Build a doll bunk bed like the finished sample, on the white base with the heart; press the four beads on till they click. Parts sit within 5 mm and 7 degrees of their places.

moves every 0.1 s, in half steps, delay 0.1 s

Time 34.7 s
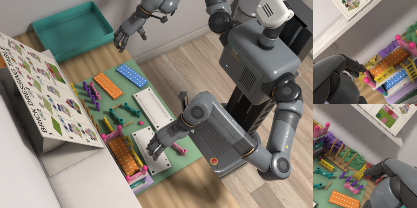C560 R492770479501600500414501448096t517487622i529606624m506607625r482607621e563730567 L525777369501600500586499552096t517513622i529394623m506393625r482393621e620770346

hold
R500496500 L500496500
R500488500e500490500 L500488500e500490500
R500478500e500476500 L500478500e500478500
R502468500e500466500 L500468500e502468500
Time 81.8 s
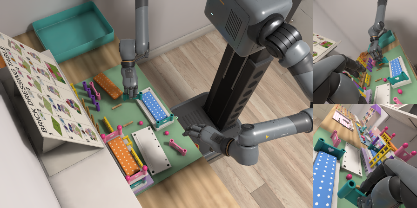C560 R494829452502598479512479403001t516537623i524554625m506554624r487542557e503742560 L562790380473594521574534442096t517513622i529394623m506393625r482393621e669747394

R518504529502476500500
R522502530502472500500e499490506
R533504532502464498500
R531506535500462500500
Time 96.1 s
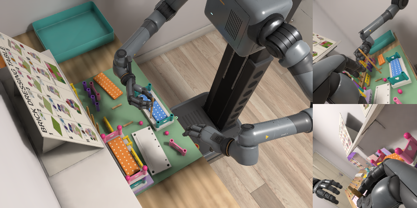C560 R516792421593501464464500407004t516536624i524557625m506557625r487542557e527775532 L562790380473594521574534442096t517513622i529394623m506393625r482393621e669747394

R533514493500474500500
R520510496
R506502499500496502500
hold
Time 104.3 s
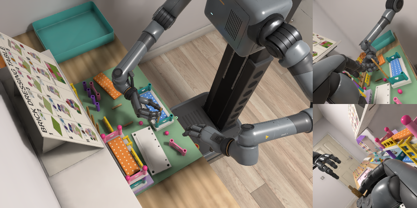C560 R522808419597506478478497402004t516536624i524557624m506557624r486543556e526773520 L562790380473594521574534442096t517513622i529394623m506393625r482393621e669747394

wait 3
R502500500502500500500
hold
R500502500
R500504500
R500506500
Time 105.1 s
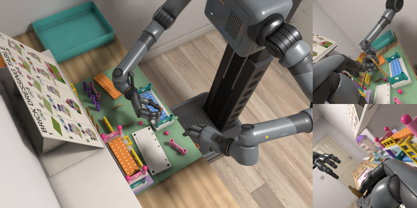C560 R522809419597506478478497402004t516536624i524557624m506557624r486543556e526773520 L562790380473594521574534442096t517513622i529394623m506393625r482393621e669747394

R500506500
R500504500
R500506500
R500500500
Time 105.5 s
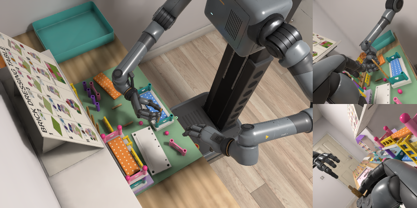C560 R522810419597506478479497402004t516536624i524557624m506557624r486543556e526773519 L562790380473594521574534442096t517513622i529394623m506393625r482393621e669747394

hold
hold
hold
hold
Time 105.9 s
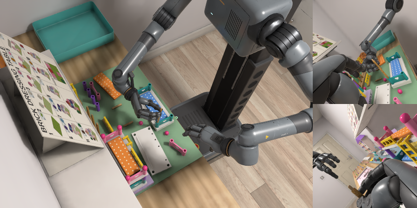C560 R522809419597506478478497402004t516536624i524557624m506557624r486543556e526773519 L562790380473594521574534442096t517513622i529394623m506393625r482393621e669747394

hold
hold
R500496500
R500490500
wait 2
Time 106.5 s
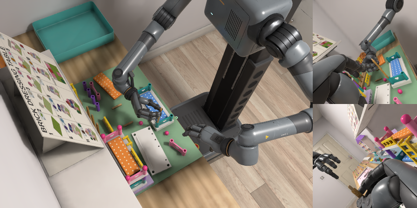C560 R522808419597506478478497402004t516536624i524557624m506557624r486543556e526773520 L562790380473594521574534442096t517513622i529394623m506393625r482393621e669747394

R500500502
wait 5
R498502500
R498506500
R500508500
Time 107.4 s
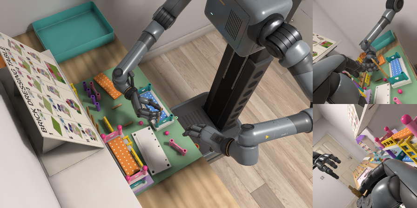C560 R522809419597506478478497402004t516536624i524557624m506557624r486543556e526773520 L562790380473594521574534442096t517513622i529394623m506393625r482393621e669747394

hold
R500504500
R500506500
R500500500
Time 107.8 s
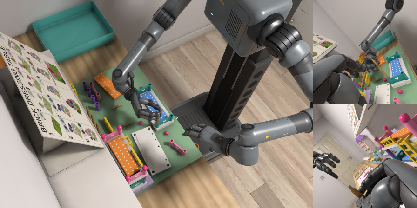C560 R522810419597506478479497402004t517536624i524557624m506557624r486543556e526773519 L562790380473594521574534442096t517513622i529394623m506393625r482393621e669747394

hold
hold
hold
hold
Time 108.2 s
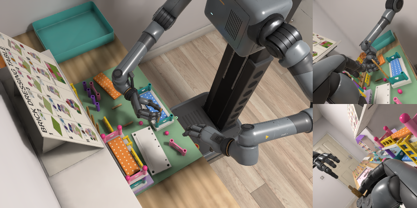C560 R522809419597506478479497402004t516536624i524557624m506557624r486543556e526773519 L562790380473594521574534442096t517513622i529394623m506393625r482393621e669747394

hold
R498498500500500498500
R498496502497500495500
R498496502495500495500
R500496502495500497500
R500496502
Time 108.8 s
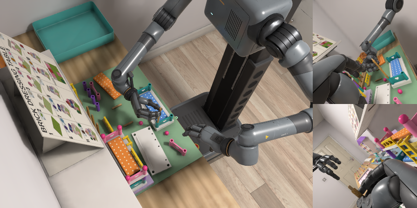C560 R522809419598503478478496402004t516536624i524557624m506557624r486543556e526773519 L562790380473594521574534442096t517513622i529394623m506393625r482393621e669747394

R500498502500500498500
hold
hold
R500500500500500498500
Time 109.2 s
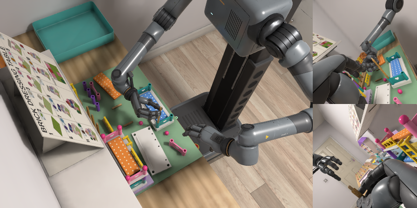C560 R522808420598502478478495402004t516536624i524557624m506557624r486543556e526773519 L562790380473594521574534442096t517513622i529394623m506393625r482393621e669747394

hold
R500500498500500498500
hold
R500500500
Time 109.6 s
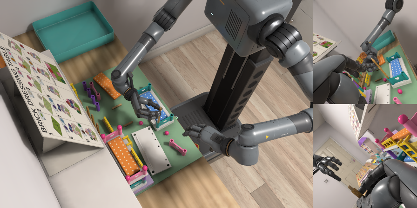C560 R522808419598500478478496403004t516536624i524557624m506557624r486543556e526773518 L562790380473594521574534442096t517513622i529394623m506393625r482393621e669747394

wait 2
R500500502
R500500502498500500500
R500502502
R500504500
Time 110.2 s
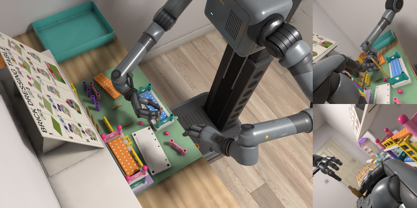C560 R522809420598500478478495403004t516536624i524557624m506557624r486543556e527773518 L562790380473594521574534442096t517513622i529394623m506393625r482393621e669747394

R500506500
R500506500
R500504500
R500504500
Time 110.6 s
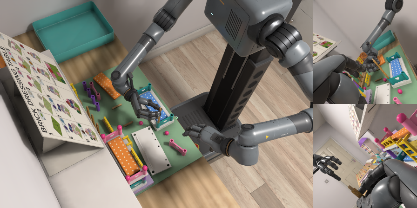C560 R522810420598500478478495403004t516536624i524557624m506557624r486543556e527772517 L562790380473594521574534442096t517513622i529394623m506393625r482393621e669747394

R500508500
R500510500
R500510500
R500512500
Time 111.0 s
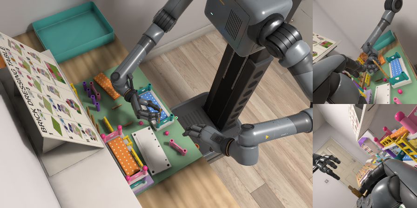C560 R522812420598500478478495403004t516536624i524557624m506557624r486543556e526772515 L562790380473594521574534442096t517513622i529394623m506393625r482393621e669747394

R500512500
R502510500
hold
R500500500
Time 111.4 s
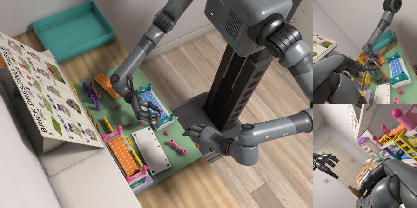C560 R522814419598500478478495403004t516536624i524557624m506557624r486543556e526771513 L562790380473594521574534442096t517513622i529394623m506393625r482393621e669747394

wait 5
Rt502517494i499492497
Rt501508498i500496499m500495498
Rt500499500i500501500m500500501
Rm500501500
Rt500499500i500502500m500502500
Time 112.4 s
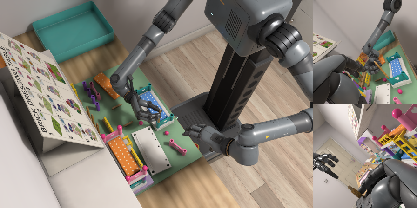C560 R522814419598500478478495403007t517534624i525559624m506557625r486543556e526771513 L562790380473594521574534442096t517513622i529394623m506393625r482393621e669747394

Rt500499500i500502500m500502499
Rt500497500i500503500m500503500
Rt500491499i501509500m500509499r500498504
Ri501507500m500508500r500497506
Rm500506500r500498508
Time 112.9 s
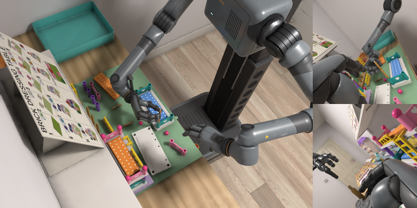C560 R522814419598500478478495403019t517529624i525565624m506564624r487541558e526771513 L562790380473594521574534442096t517513622i529394623m506393625r482393621e669747394

Rt500498500
Rr500500504
Rr500500503
hold
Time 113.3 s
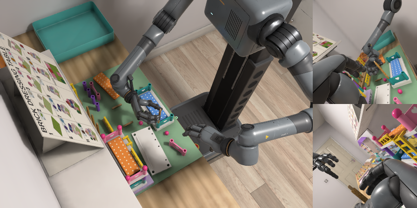C560 R522814419598500478478495403026t517525623i525568624m506568625r487540565e526771513 L562790380473594521574534442096t517513622i529394623m506393625r482393621e669747394

hold
hold
R485500505t500499500i500502500m500501500
R469500508
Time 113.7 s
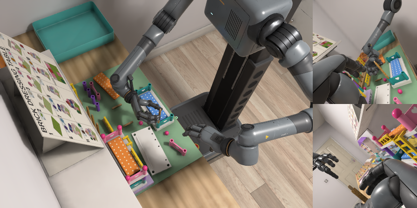C560 R522814420598500478478495403026t517525623i525568624m506568625r487540567e526770512 L562790380473594521574534442096t517513622i529394623m506393625r482393621e669747394

R457498511500508500500m500501500
R451498512500516500500
R444500517502524500500
R440498518502530498500
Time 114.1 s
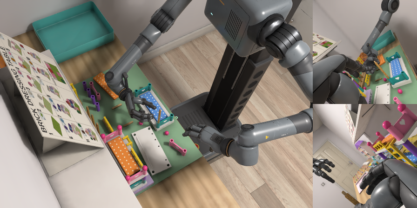C560 R514814421596500473473495404028t516524623i526569624m506569625r487540567e523769513 L562790380473594521574534442096t517513622i529394623m506393625r482393621e669747394

R438498518502534498500
R438498516500536500500
R438498516500536500500
R440498516502536498500
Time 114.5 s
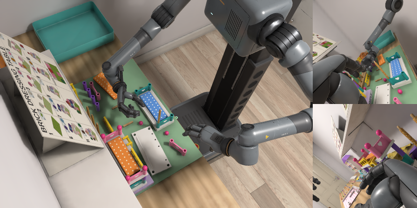C560 R500813424587500450450496413028t516524623i526570624m506569625r487540567e525773523 L562790380473594521574534442096t517513622i529394623m506393625r482393621e669747394

R440498516502536498500
R440500516502536500500
R440500516502534500500e511508524
R440500514500534498500e510506520
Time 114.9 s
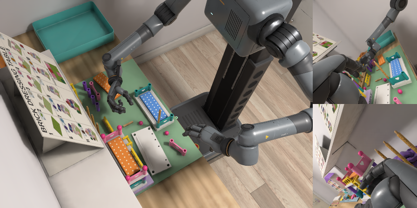C560 R486813427571501429429498429028t516524623i526570624m506569625r487540567e529776530 L562790380473594521574534442096t517513622i529394623m506393625r482393621e669747394

R440500514500536498500e513508516
R442502514502536498500
R442502514502536500500
R442502514500536500500
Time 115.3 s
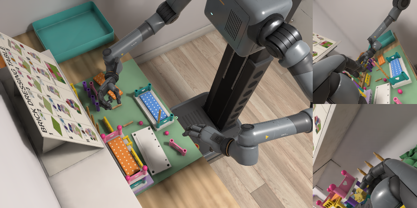C560 R470813430547501412412499453028t516524623i526570624m506569625r487540567e532778534 L562790380473594521574534442096t517513622i529394623m506393625r482393621e669747394

R442502514500534498500
R441504512500534498500
R441508512502536498500
R445510511502534498500
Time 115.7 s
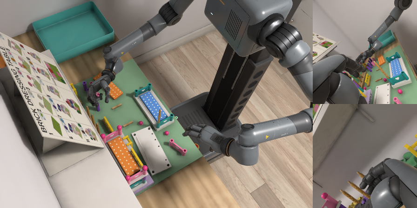C560 R458814432526500404404500474028t516524623i526570624m506569625r487540567e534779532 L562790380473594521574534442096t517513622i529394623m506393625r482393621e669747394

R459514508500528500500
R473516505500522500500
R486510503
hold
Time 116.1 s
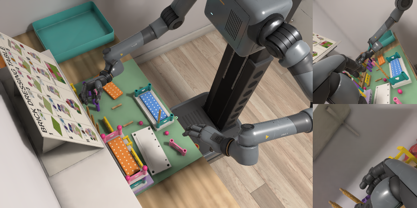C560 R448817434505501400400501495028t516524623i526570624m506569625r487540567e536779527 L562790380473594521574534442096t517513622i529394623m506393625r482393621e669747394

hold
R500500500
hold
R499498496
R498494480
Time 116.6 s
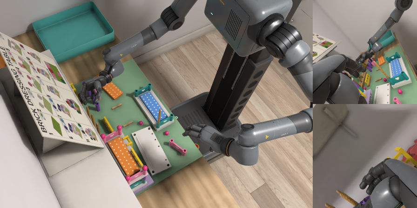C560 R447817434504501400400501496028t516524623i526570624m506569625r487540567e536779526 L562790380473594521574534442096t517513622i529394623m506393625r482393621e669747394

R497490464
R498490458500500502500
R498492460
R499494465
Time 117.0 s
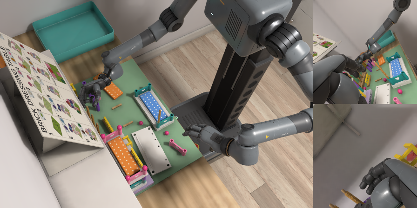C560 R447815427504501400400500496028t516524623i526570624m506569625r487540567e534777520 L562790380473594521574534442096t517513622i529394623m506393625r482393621e669747394

R499498474
R501500484
hold
hold
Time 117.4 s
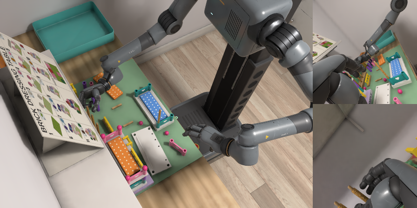C560 R447815422504501400400500496028t516524623i526570624m506569625r487540567e533776517 L562790380473594521574534442096t517513622i529394623m506393625r482393621e669747394

hold
Rt500505500i500496500m500495500
R498500502
Ri500496500m500495500
Rt500503500i500496500m500495500
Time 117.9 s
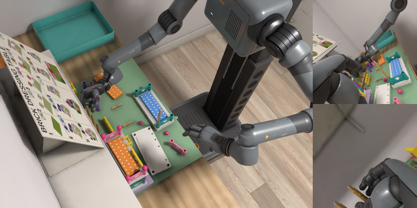C560 R447815422504501400400500496020t517529623i525566624m506564625r487540567e533776517 L562790380473594521574534442096t517513622i529394623m506393625r482393621e669747394

Rt500503500i500496500m500495500
Rt500503500i500496500m500495500
Rt500504500i500496500m500495500
Rt500504500i500496500m500495500
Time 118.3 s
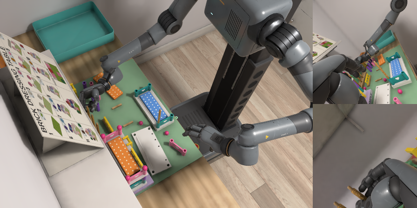C560 R447815422504501400400500496012t517532623i525562624m506559625r487540567e533776517 L562790380473594521574534442096t517513622i529394623m506393625r482393621e669747394

Rt500504500i500496500m500495500
Rt500499500i500496500m500499499
Ri500496500m500500499
Ri500495500
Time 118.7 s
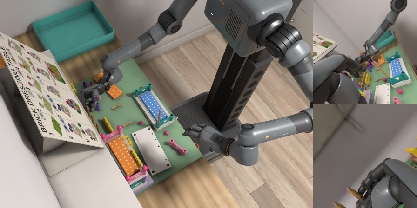C560 R447815422504501400400500496008t516532624i524557625m506557625r487540567e533776517 L562790380473594521574534442096t517513622i529394623m506393625r482393621e669747394

Ri500495500
Rt501505499i500499499m500498499
Rt501511497i500498498m500496498r500500498
Rt502515496i500497498m500494498r500500497
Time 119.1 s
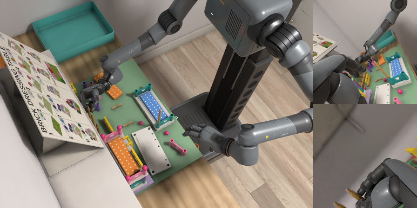C560 R447815422504501400400500496006t517533623i524555624m506556624r487540566e533776517 L562790380473594521574534442096t517513622i529394623m506393625r482393621e669747394

Rt501512497i500495498m500495498
Rr500500497
Ri500494498r500500497
Rr500500497
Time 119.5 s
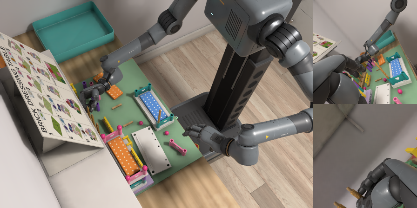C560 R447815422504501400400500496005t517534623i524556624m506556624r487540562e533776517 L562790380473594521574534442096t517513622i529394623m506393625r482393621e669747394

hold
Rr500500497
hold
R500498500t501513496i499493497m500494497r500501498
R498490502t502516494i499491496m500492496r500501498
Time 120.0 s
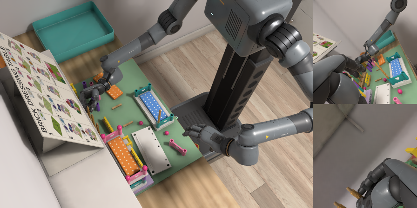C560 R447815422504501400400500496005t517534623i524556624m506556624r487540559e533776517 L562790380473594521574534442096t517513622i529394623m506393625r482393621e669747394

R498478502t502517494
R500470500i499491497m500491496r500501499e502508530
R504466499t502517494e497506535
R509462502500496500500e494504542
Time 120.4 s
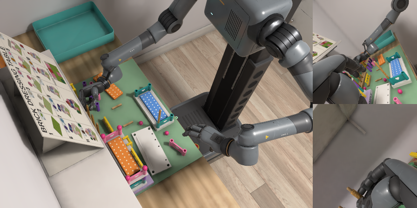C560 R446810422504501400400500496004t516535623i524555624m506555624r487541557e533777522 L562790380473594521574534442096t517513622i529394623m506393625r482393621e669747394

R519458504500492500500r500501499
R542458506500486500500
R564460506500480500500
R583468508500478500500
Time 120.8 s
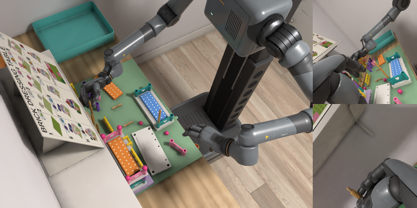C560 R453801423512502401401500488004t516535623i524555625m506555624r486543556e531777536 L562790380473594521574534442096t517513622i529394623m506393625r482393621e669747394

R595472508498476500500
R602476508498474500500
R604478508500472500500
R604484508500472500500e500486553
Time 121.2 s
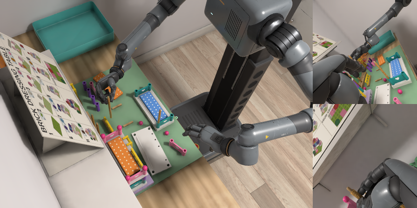C560 R472796424527501404404500473004t516535623i524555625m506555624r486543556e532776548 L562790380473594521574534442096t517513622i529394623m506393625r482393621e669747394

R602486508498474500500
R602488508498474500500
R603490506500474500500
R603492506500474500500
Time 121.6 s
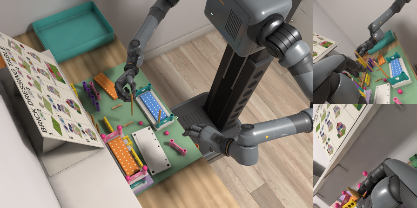C560 R495793426544501410410500456004t516535623i524555625m506555624r486543556e533774558 L562790380473594521574534442096t517513622i529394623m506393625r482393621e669747394

R602494508500474500500e507492523
R602496508500474500500e506492519
R601500506498474500500e507496513
R591504506498476500500e508502509
